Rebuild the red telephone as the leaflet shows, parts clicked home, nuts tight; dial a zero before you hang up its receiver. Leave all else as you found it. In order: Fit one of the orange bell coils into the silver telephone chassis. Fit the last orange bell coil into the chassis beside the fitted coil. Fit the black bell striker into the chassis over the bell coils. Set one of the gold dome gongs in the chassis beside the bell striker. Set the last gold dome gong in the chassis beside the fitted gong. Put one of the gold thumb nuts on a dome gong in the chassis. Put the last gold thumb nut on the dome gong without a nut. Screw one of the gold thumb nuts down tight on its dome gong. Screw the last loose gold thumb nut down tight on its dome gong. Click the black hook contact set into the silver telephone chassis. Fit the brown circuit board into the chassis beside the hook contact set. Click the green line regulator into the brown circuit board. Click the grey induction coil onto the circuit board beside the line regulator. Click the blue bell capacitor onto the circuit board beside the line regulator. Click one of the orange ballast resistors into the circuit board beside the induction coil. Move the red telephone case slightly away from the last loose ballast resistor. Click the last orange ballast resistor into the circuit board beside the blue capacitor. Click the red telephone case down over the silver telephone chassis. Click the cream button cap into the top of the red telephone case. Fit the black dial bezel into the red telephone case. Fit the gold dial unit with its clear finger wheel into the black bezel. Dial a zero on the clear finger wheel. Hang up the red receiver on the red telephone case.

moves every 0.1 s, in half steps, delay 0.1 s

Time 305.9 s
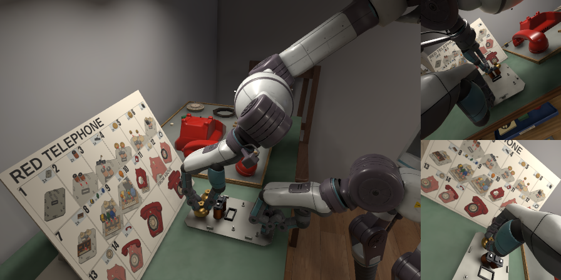C527 R494612395495600502407495536007t519542653i533568654m509572654e549565497 L532620379475596510591526469000t530446600i525437654m508446593e672581318

R499500498502494499500t500499500m500501500
R500494500502478499500t500499500i500501500
R500488500502458499500t500496500i499503500m500503500e486476548
R500492500499436498500t501496500i499507500m500505499e481466576
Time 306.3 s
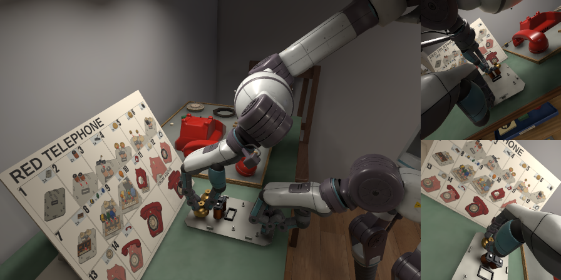C527 R494611395495600503403494525010t519541653i534568654m509574654e547563502 L532620379475596510591527469000t530446600i525437654m508446593e672581318

R498498501498418497500i500508500m500506500e485462595
R499504506498408497500t502499500i500507500m500502500
R498500504498408497500t502500500e487452591
R498502504498410497500
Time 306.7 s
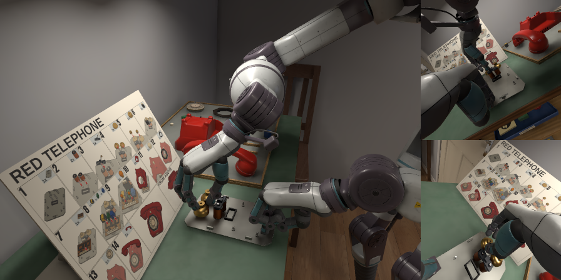C527 R494610395495600500406495465020t520538653i533577654m509579654e544554521 L532620379475596510591527469000t530446600i525438654m508446593e672580318

R497502502498412497500
R497502502498420497500e480444540
R496500501495430496500e475438523
R494500502496436495500
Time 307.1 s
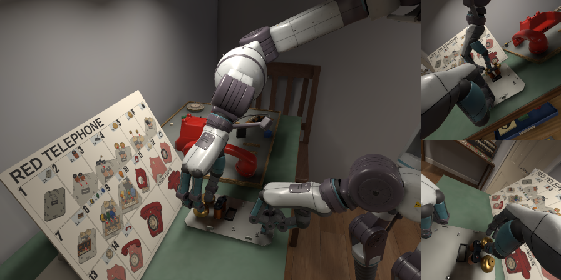C527 R494610395496600498444496417020t521538653i533578654m509578654e540542529 L532620379475596510591527469000t530446600i525437654m508446593e672581318

R492500503498444497500e480454497
R494502502498450497500
R496502501499454498500
R497502500499452498500
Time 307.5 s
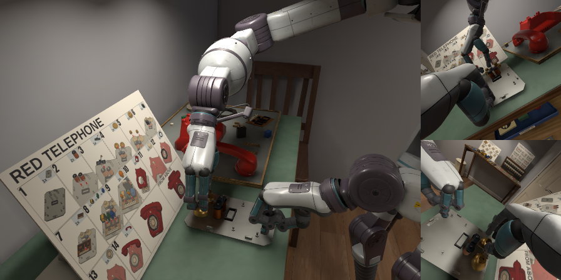C527 R494610396498600496482496402019t521538653i533578654m509578654e536535527 L532620379475596510591527469000t530446600i525438654m508446593e672580318

R496502501500446497500
R496502501500438497500 Li499495501
R496500498500436497500e502540439
R498500497500442497500
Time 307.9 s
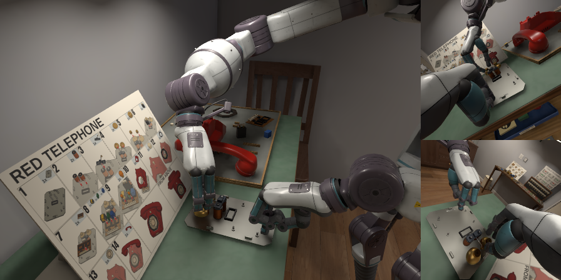C527 R493610396500600496524496403019t521538653i533578654m509578654e536540518 L532620379475596510591526469000t530446600i525438654m508446593e672581318

R500506500500456497500
R496498498502478499500
R498502501
hold
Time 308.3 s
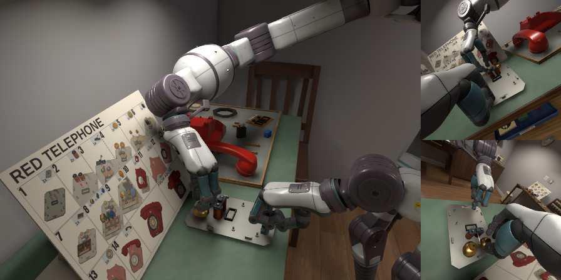C527 R494610396503600496548495412019t521538653i533578654m509578654e536542511 L532620379475596510591527469000t530446600i525438654m508446593e672581318

hold
R499508498500498500500
R499516498
R499516498
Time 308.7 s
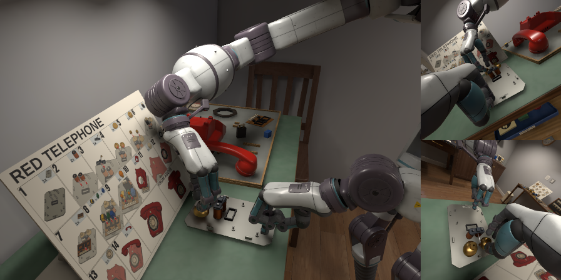C527 R494611396503600496549495413019t521538653i533578654m509578654e536542511 L532620379475596510591527469000t530446600i525438654m508446593e672581318

R499510498t500502500i500499500m500499500 Li499494501
Rt500505500i500496500m500496500
R498504501500502500500 Li499494501
R498502501500504500500t500499500i500496500m500496500
